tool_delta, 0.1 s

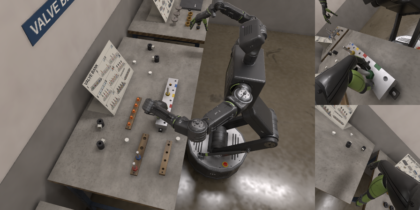R 303 993 1475, 1 100 0, -97 1 24, 96, tips 15 -12 123, 23 106 124, 6 106 125, -10 40 66, -21 39 60. L 17 1146 798, -1 100 -1, -54 -2 -84, 37, tips 14 -21 124, 24 -73 125, 6 -74 125, -10 -40 63, -22 -39 57. Base. Camera 1212, 0 80 61, 100 1 0

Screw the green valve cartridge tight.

R500500500t500500500i499500500m499500500r500500500l500500500 L501500499501500445501t500500500i500499500m500499500r500500501l500500502 B500500500
